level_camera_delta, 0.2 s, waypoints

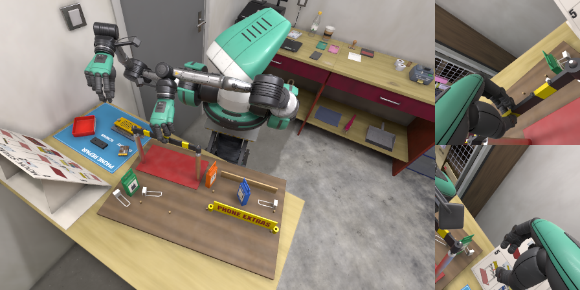R -330 487 615, 1 94 -34, 3 -34 -94, 30, tips 14 25 124, 24 69 125, 6 70 125, -10 40 66, -22 39 59. L -138 584 527, 19 97 -14, 25 9 96, 1, tips 15 -37 124, 23 -52 125, 6 -54 125, -10 -43 56, -22 -42 51. Base. Camera 808, 6 75 65, 100 -8 0

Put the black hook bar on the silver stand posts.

R500500500500500500499t500500500i500499500m500500499r500500500l500500500 L499504500500500500499t502486495i498508497m500505497r500500500l501500501 B500500500
